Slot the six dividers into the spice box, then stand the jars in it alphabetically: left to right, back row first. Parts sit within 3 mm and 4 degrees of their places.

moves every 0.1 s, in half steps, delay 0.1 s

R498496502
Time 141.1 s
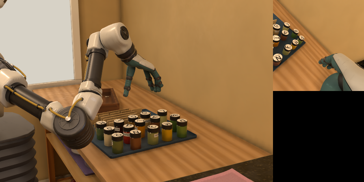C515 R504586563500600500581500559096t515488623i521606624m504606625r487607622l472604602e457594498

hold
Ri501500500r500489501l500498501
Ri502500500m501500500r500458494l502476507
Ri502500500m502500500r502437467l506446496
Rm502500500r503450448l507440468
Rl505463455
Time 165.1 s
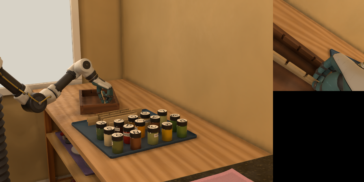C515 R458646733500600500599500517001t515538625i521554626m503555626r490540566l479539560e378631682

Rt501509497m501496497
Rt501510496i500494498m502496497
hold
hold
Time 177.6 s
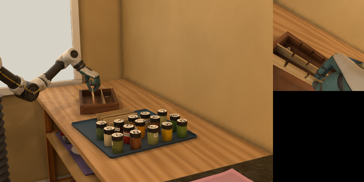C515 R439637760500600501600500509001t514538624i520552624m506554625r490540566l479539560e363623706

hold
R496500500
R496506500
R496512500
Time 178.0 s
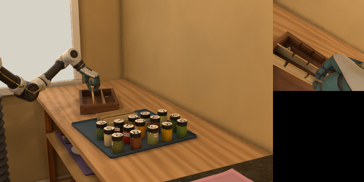C515 R439638760500600501600499509001t514538624i520552624m506554625r490540566l479539560e363624706

R498516500
R498520500
R496520498
R494516499
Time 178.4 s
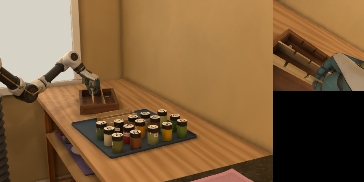C515 R439643760500600501600500509001t514538624i520552624m506554625r490540566l479539560e362625705

R494510499
R500504500
R504500500
R500500500
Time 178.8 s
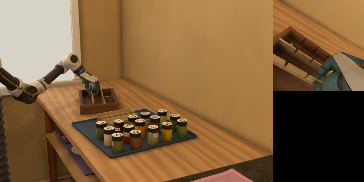C515 R439644760500600501600499509001t514538624i520552624m506554625r490540566l479539560e362626704

hold
hold
hold
R496500498
R496506498
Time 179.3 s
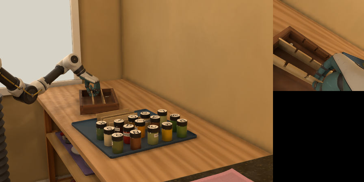C515 R439645760500600501600499509001t514537624i520552624m506554625r490540566l479539560e362626704

R498510498
R498510500
R498510500
R498508500
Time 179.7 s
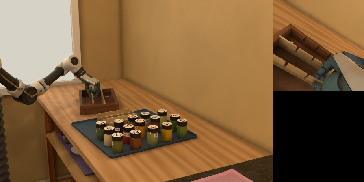C515 R439647760500600501600499509001t514537624i520552624m506554625r490540566l479539560e361627704

R498504498
hold
hold
Rt501505498i501500500m500500501
Rt500499500i500499500m500499500
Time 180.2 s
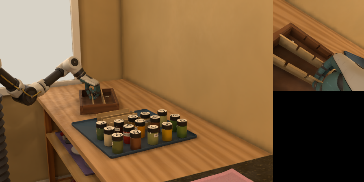C515 R439648760501600501600499509001t514537624i520552624m506554625r490540566l479539560e361627703

Rt500498500i499502500m500502500
Rt500496500i499503500m500504499
hold
Rm500503500
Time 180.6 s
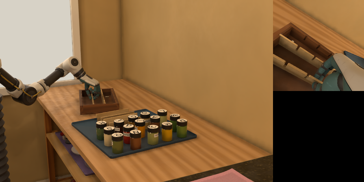C515 R439649760500600501600499509007t514534624i519555625m506557625r490540566l479539560e361627703

Ri502503500m500502500
Ri502503500
Ri503503500m500501500
hold
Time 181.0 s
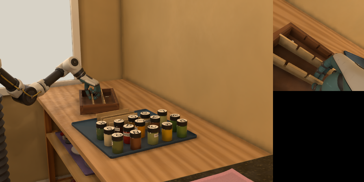C515 R439648760500600501600499509011t514533624i521559625m506560625r490540566l479539560e361627703

R496482500500498500500i502501500
R498462498500492498500
R501442490500478498500
R507436473500458498500
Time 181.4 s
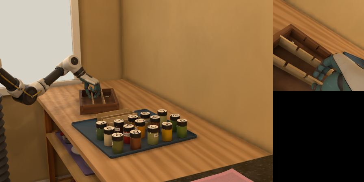C515 R439644760501600501599499513012t514533624i523560625m506560625r490540566l479539560e362627703

R514440454500444498500
R520452438500438498500
R523466429500438498500
R523478427500440498500
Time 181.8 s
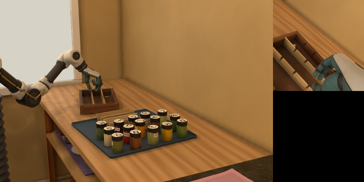C515 R443634750502600501587498549012t514533624i523560625m506560625r490540566l479539560e372630691

R519484430502442500500
R520488434502444500500
R520492436502446500500
R520496436502448500500
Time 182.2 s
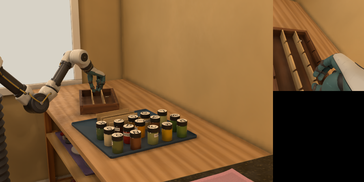C515 R448632736502600502561497580012t514533624i523560625m506560625r490540566l479539560e387629668

R520496434502448500500
R520496434502446500500
R523498429502444502500
R525498427502442502500
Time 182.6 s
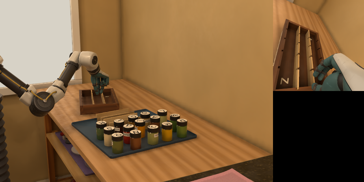C515 R452631723502600504526496596012t514533624i523560625m506560625r490540566l479539560e398619645

R525496425504442502500
R525496427504442502500
R525496427502442502500
R523496429502440500500
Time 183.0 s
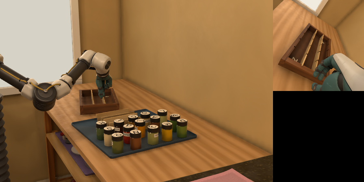C515 R458632706499600506481494598012t514533624i523560625m506560625r490540566l479539560e405608636

R520496436502446500500
R515496448502456500500
R507496467500472500500
R500496484
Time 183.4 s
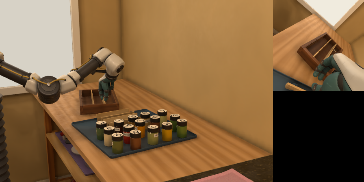C515 R462631696497600507454493588012t514533624i523560625m506560625r490540566l479539560e408603641

hold
R496496498500500500500
hold
hold
B501500500
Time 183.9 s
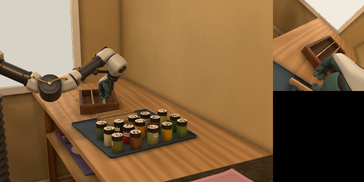C515 R462631695497600506451493587012t514533624i523560625m506560625r490540566l479539560e408603641

B507497500
B516492501
B523488501
B522489501
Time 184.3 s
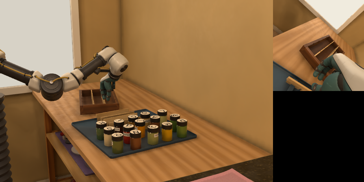C515 R467631698497600506451493587012t514533624i523560625m506560625r490540566l479539560e414603644

B513494501
hold
hold
hold
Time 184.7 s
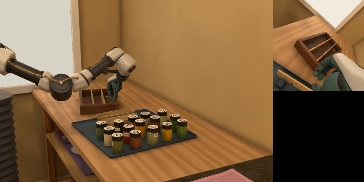C515 R471631700497600506451493587012t514533624i523560625m506560625r490540566l479539560e417603644

R500500500
hold
hold
hold
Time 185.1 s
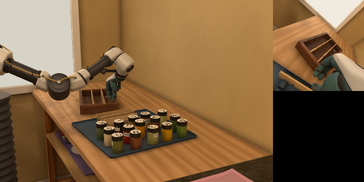C515 R471632700496600506451493587012t514533624i523560625m506560625r490540566l479539560e417603646

hold
hold
hold
R496528498
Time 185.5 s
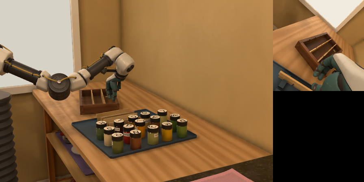C515 R471631700497600506451493587012t514533624i523560625m506560625r490540566l479539560e417603646

R496560498
R496578498
R496568498
R496552498
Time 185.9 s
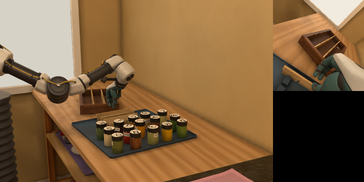C515 R471645700496600506451493587012t514533624i523560625m506560625r490540566l479539560e415607646

R496532498
R496514500
hold
hold
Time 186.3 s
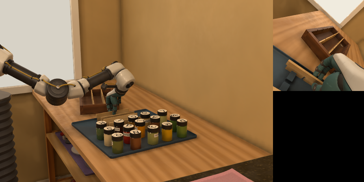C515 R470650700496600506451493587012t514533624i523560625m506560625r490540566l479539560e414609647

hold
Rt501506500i498494499m498494500
hold
Ri498494499m499496500
Rt500503500i499496500
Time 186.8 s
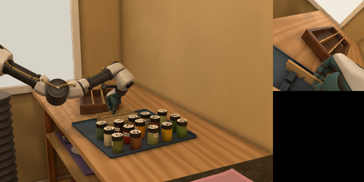C515 R470650700497600506451493587003t515537625i521555624m504555625r490540566l479539560e414609647

Rt500505499i499493499m500498500
Rt500507499
R498496498t500509498m500499500
Rt501511497i500495499
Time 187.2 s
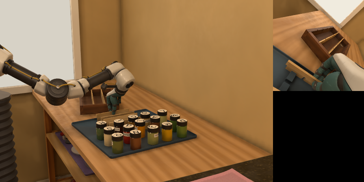C515 R470650700497600506451493587001t515537625i521553625m504554626r490540566l479539560e414609647

Rt501513496
Rt501513495i500496499
hold
hold
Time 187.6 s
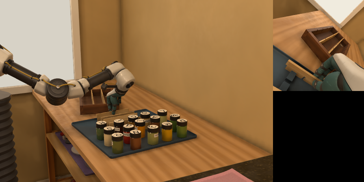C515 R471650700497600506451493587001t515540624i521555626m504556626r490540566l479539560e414609647

R496486500
R496470500
R496446502
R493430511500504500500
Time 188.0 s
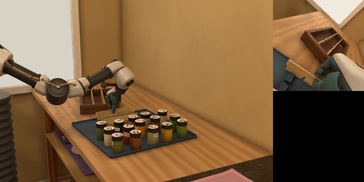C515 R471645700497600506451493587001t515540624i521556626m504556626r490540566l479539560e415608646

R483422536500508500500
R474426563500510500500
R465440592502512500500
R458458608502512502500
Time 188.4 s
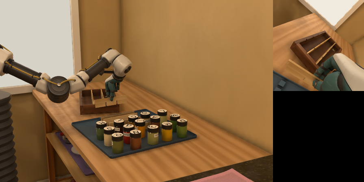C515 R467632711497600507457493590001t515540624i521556626m504557626r490540566l479539560e415607650

R457474617502512502500
R457482619502512500500
R455488621502514500500
R455492619502514500500
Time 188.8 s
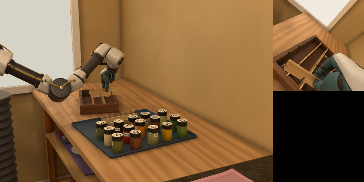C515 R459628735497600508465491593001t515540624i521556626m504557626r490540566l479539560e411613668

R455496619502514500500
R455496619502512500500
R455496621502512500500
R455498619502514500500
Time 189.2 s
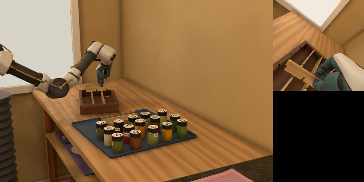C515 R450628760497600509474490596001t515540624i521556626m504557626r490540566l479539560e403614689

R459504614502514498500
R460510606502512498500
R471522575500510498500
R480530546
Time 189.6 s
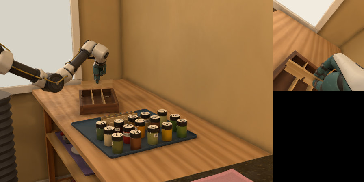C515 R443631781498599510482490598001t515540624i521556626m504557626r490540566l479539560e394611705

R492524519502504500500
hold
R498498498
hold
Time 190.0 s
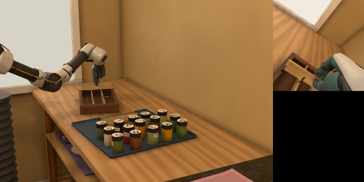C515 R442634783498599511483489598001t515540624i521556626m504557626r490540566l479539560e392612706

hold
R498508496510504501500
R499518492518506500500
R499518490514506501500
hold
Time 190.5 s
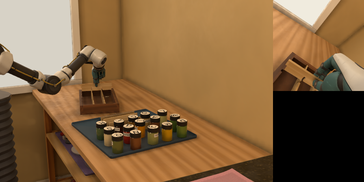C515 R442637782498598518486482597001t515540624i521556626m504557626r490540566l479539560e391618701

hold
hold
R498500500500498500500
R498504500
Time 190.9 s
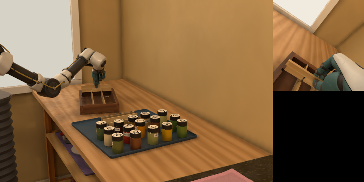C515 R442637782498598519487481597001t515540624i521556626m504557626r490540566l479539560e391618701

R498510500
R496516500
R496520498
R498518498
